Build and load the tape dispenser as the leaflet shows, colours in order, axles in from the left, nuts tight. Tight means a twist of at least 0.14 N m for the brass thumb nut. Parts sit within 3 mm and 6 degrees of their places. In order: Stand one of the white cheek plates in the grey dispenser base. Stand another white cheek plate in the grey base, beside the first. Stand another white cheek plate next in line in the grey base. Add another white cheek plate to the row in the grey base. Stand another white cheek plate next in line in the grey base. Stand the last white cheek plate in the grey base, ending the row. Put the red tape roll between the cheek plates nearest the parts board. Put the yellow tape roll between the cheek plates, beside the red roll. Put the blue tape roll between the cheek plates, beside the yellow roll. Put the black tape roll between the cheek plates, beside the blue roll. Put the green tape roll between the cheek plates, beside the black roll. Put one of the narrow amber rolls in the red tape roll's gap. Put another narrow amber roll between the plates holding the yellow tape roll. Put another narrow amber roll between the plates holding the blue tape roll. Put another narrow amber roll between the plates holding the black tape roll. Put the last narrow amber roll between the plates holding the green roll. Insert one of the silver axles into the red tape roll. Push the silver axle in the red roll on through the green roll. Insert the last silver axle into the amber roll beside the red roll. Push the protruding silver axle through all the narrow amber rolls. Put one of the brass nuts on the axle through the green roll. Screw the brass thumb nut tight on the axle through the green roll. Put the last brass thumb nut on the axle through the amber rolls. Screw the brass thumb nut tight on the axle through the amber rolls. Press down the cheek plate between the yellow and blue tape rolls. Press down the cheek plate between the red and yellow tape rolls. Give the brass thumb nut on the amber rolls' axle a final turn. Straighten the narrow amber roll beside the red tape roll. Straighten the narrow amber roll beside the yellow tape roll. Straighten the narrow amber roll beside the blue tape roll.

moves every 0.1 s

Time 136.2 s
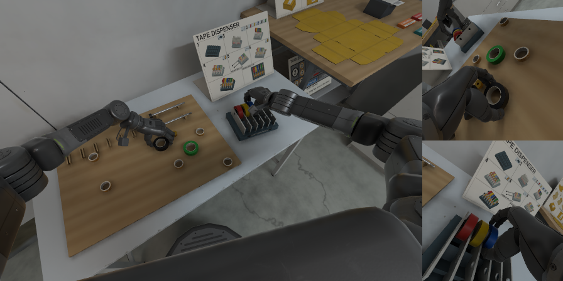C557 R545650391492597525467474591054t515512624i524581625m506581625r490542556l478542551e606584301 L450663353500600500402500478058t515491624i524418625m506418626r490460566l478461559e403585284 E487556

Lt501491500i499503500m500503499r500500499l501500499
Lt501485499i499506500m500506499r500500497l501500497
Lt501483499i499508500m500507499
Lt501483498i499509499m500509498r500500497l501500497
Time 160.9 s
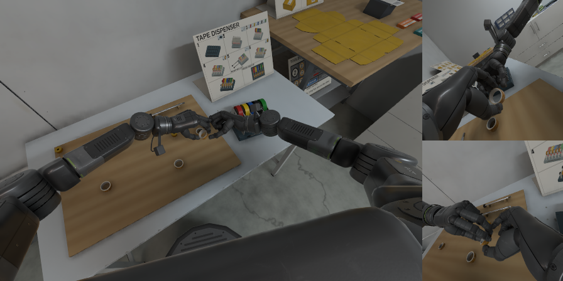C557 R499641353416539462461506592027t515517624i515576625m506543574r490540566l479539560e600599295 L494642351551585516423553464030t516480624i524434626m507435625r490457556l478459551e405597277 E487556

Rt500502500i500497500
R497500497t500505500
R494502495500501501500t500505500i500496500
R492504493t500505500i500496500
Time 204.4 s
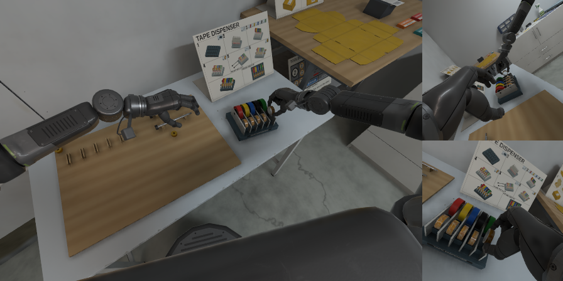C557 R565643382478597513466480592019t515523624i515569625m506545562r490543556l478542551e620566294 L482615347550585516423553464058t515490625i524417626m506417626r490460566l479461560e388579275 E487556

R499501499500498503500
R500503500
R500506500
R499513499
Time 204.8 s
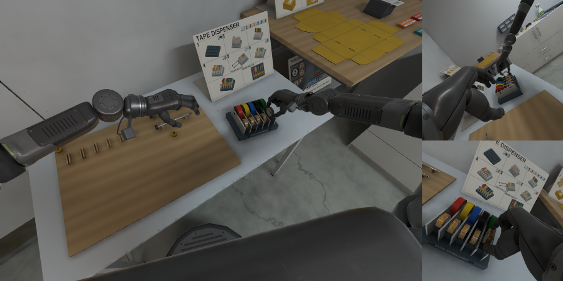C557 R565646382475596513465479591019t515523624i515569625m506545562r490543556l478542551e619565295 L482615347550585516423553464058t515490625i524417626m506417626r490460566l479461560e388579275 E487556

R500518499
R500516499
R499509499
hold
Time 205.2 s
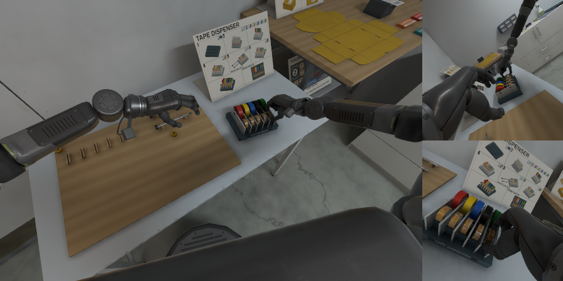C557 R565652382475596513465479591019t515523624i515569625m506545562r490543556l478542551e617569296 L482615347550585516423553464058t515490625i524417626m506417626r490460566l479461560e388579274 E487556

hold
R500499499
hold
hold
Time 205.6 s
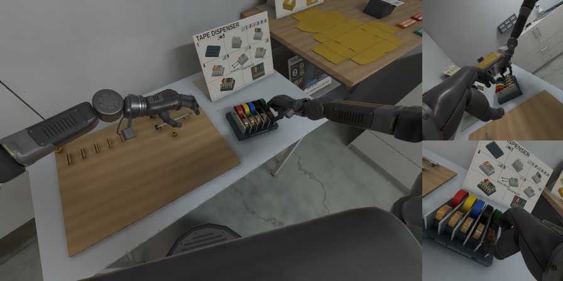C557 R565652382475596513465479591019t515523624i515569625m506545562r490543556l478542551e617569297 L482615347550585516423553464058t515490625i524417626m506417626r490460566l479461560e388579275 E487556

hold
hold
R499497499
hold
hold
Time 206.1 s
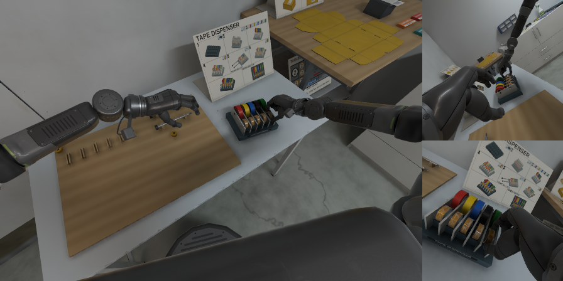C557 R565652382475596513465479591019t515523624i515569625m506545562r490543556l478542551e617569297 L482615347550585516423553464058t515490625i524417626m506417626r490460566l479461560e388579275 E487556

hold
Rt501512498i501488497 L493500499499496500500t500498500i500503500m500503500
R499500499t500504499i500496499 L487500500497492501500t500492500i500508500m500509500
Rt500499500i500501500 L483500500496490502500t500489500i500512500m500512500
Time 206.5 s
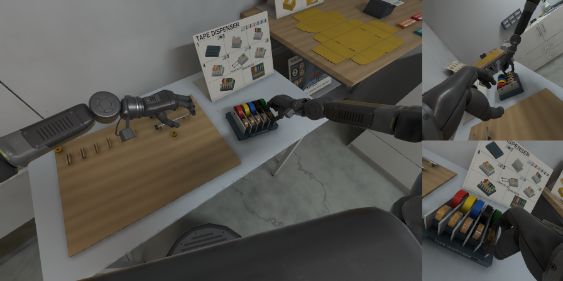C557 R565652382475596513465479591020t514522624i514570625m506545562r490543556l478542551e617569297 L479615347548586517425551457048t515485625i524422626m506423626r490460566l479461560e386577273 E487556

Rt500499500 L484500500497490502500t500489500i500512500m500512500
Rt500498500i500502500 L489500499498493501500t500491500i500506500m500506500
R499498499t500498500i500502500 L496499499t500497500i500505500m500504500
R500493499t500495500i500506500m500499502r500499501l500499501 Li500501500m500501500
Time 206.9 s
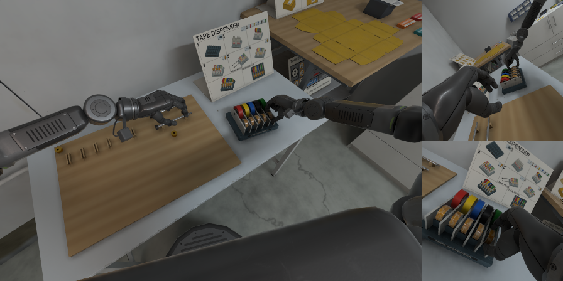C557 R565652382475596513465479591024t514520624i514573625m506545562r490543556l478542551e617569297 L475616348546587519428549450029t515476625i524432626m506432626r490460566l479461560e383572272 E487556

R499486499m500499506r500499502l501498503e503489500 Lt500496499i499504499m500504499r500500499l500499499
R497473498499499499500t501498500m500500507r500498506l501498505e506482498 Lt500498500i500501500m500501500r500499500l500499500
R491462497498499498500m500500506r500499504l500499504e507481497
R474461495494498494500m500500506r500497504e501484503
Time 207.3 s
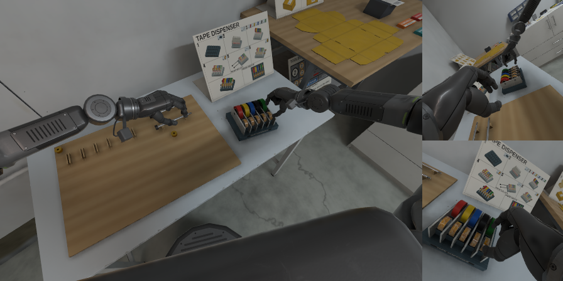C557 R562641381477597510463482591029t515517624i514577626m506544570r490541561l478539556e619563296 L475616347546587519428549450026t515474625i524433626m506433625r490459566l479460560e383572272 E487556

R455466493490496489500r500498503l500500502e488488518
R440472492487494485500r500499503e474491532 Lr500501500
R433478491485494483500m500500502r500500502l501500502e462490541 Ll500501500
R431481489485494483500r500500502
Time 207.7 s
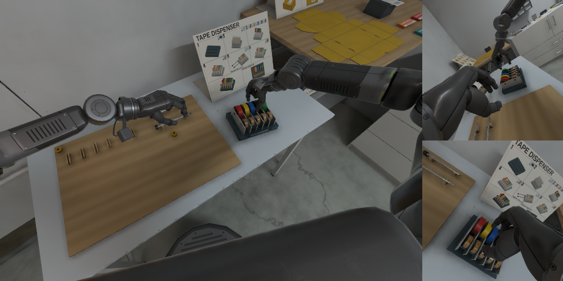C557 R539631377498600490455508589029t515517624i515578626m506544574r490539564l479539558e610559307 L475616347546587519428549450026t515474625i524433626m506433626r490460566l479461560e383572272 E487556

R431481489485493483500r500501502l500500502
R432481488484493483500
R435483488485494483500l500500501e424488536
R448486490488495487500e435489524
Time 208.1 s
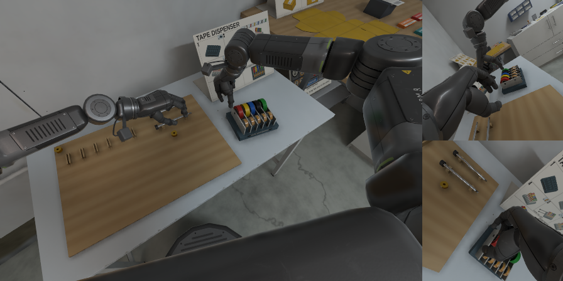C557 R512623372522593470453537580029t515517624i515578626m506544574r490540566l478539559e582554324 L476616347546587519428549450026t515474625i524433626m506433626r490460566l479461560e383572272 E487556

R466490493492497491500
R485495496
R496498498499499499500
R502499500
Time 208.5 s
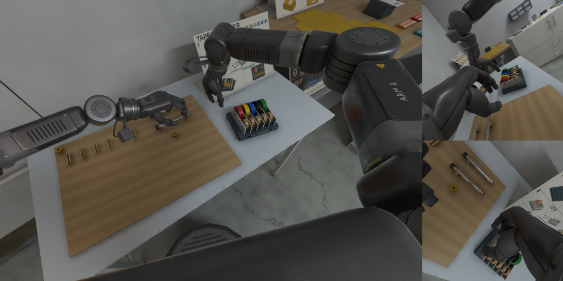C557 R507622371528590466453544577029t515517624i515578626m506544574r490540566l479539559e571553328 L476616347546587519428549450026t515474625i524433626m506433626r490460566l479461560e384572272 E487556

hold
hold
hold
R501500499
L501500499
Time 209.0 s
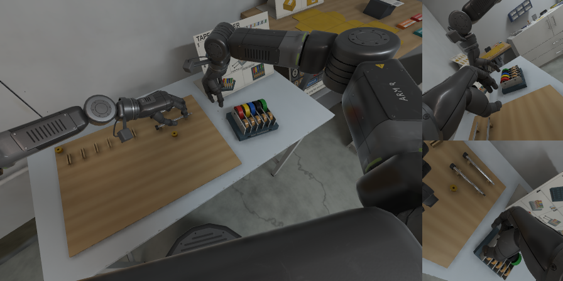C557 R506622371528590466453544577029t515517624i515578626m506544574r490540566l479539559e571553328 L476616347546587519428549450026t515474625i524433626m506433626r490460566l479461560e384572272 E487556

hold
hold
hold
B500499500
B503493502
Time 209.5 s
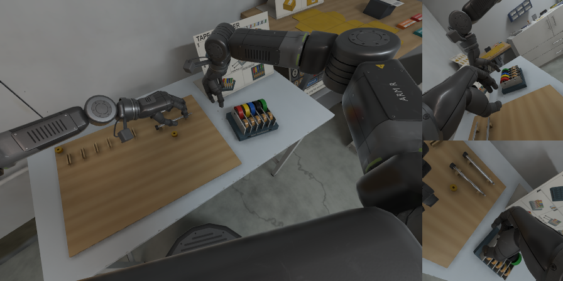C557 R507622371528590466453544577029t515517624i515578626m506544574r490540566l479539559e571553328 L476616347546587519428549450026t515474625i524433626m506433626r490460566l479461560e384572272 E487556

B508483504
R503500501500500500500 L503499501 B513470507
B518458509
R505501502 B522449512
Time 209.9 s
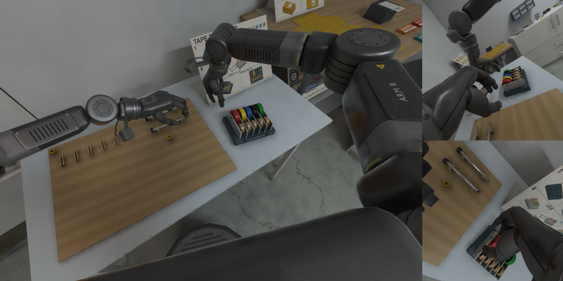C557 R508622372529590466453544577029t515517624i515578626m506544574r490540566l479539559e573554329 L477616348546587519428549450026t515474625i524433626m506433626r490460566l479461560e386572274 E487556

B525444513
B526442513
B525443513
B523447513
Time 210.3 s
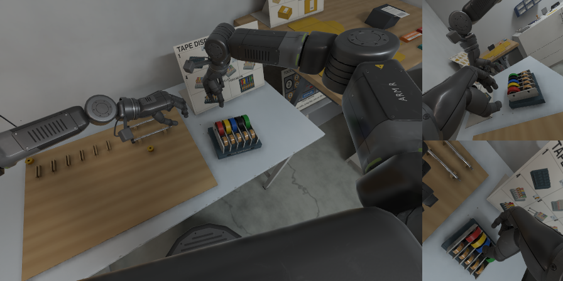C557 R506623371528590466453544577029t515517624i515578626m506544574r490540566l479539559e570553328 L476616347546587519428549450026t515474625i524433626m506433626r490460566l479461560e383572272 E487556

B520455511
B516464508
B510476505
B505489503
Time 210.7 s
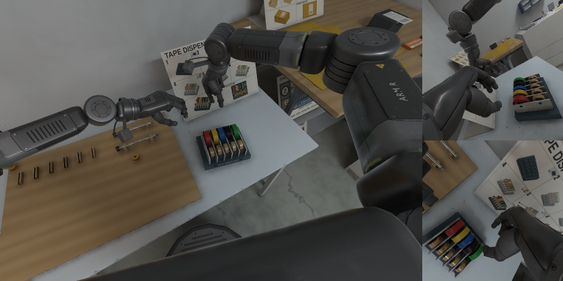C557 R506623371528590466453544577029t515517624i515578626m506544574r490540566l479539559e569553327 L475616347545587519428548450026t515474625i524433626m506433626r490460566l479461560e382572270 E487556

hold
hold
hold
hold
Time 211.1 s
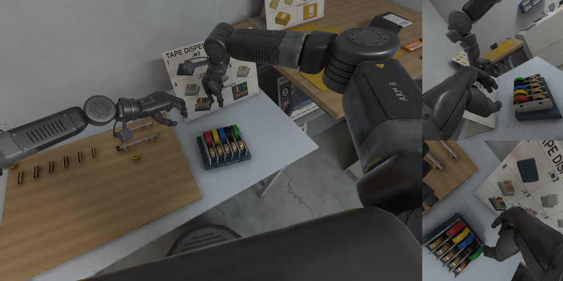C557 R507622371529590466453544577029t515517624i515578626m506544574r490540566l479539559e571553329 L476616347546587519428549450026t515474625i524433626m506433626r490460566l479461560e384572272 E487556

hold
hold
hold
hold
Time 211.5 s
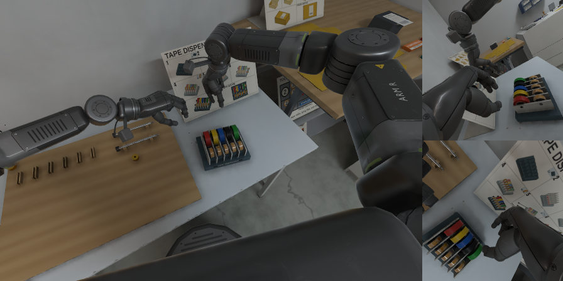C557 R507623371528590466453544577029t515517624i515578626m506544574r490540566l479539559e570553328 L476616347546587519428549450026t515474625i524433626m506433626r490460566l479461560e383572272 E487556

hold
hold
R500501499e500508500 L501501499e501509498
R500507499e501529499 L501507499e505533493
